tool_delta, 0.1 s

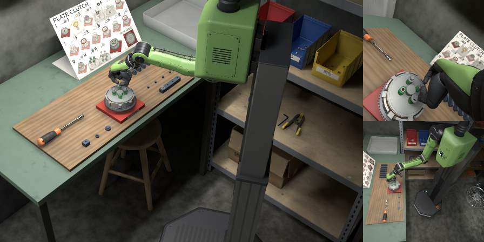R -209 1351 1636, 0 100 0, -88 0 48, 0, tips 18 35 106, 19 56 107, 7 44 70, -10 42 62. Base. Camera 2317, 3 69 73, 100 -4 0

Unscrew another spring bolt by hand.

R500500500500500500499t499507498i501493499m500500499r500500500 B500500500
